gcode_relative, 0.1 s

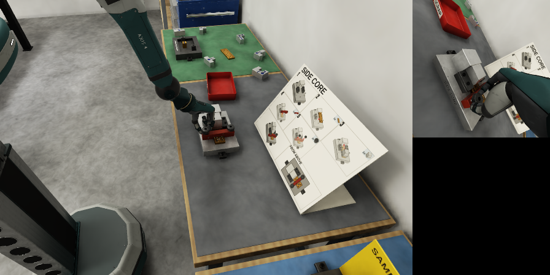R 650 -14 78, 5 -20 -98, 97 23 1, 11, tips 16 28 124, 16 65 125, 7 44 64. Base. Camera 469 -641 710, 19 67 -72, 96 -28 0

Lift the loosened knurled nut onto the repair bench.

G91 G1 X-0.5 Y1.0 Z-0.7 A-4.5 B-1.6 C5.2 S0.0
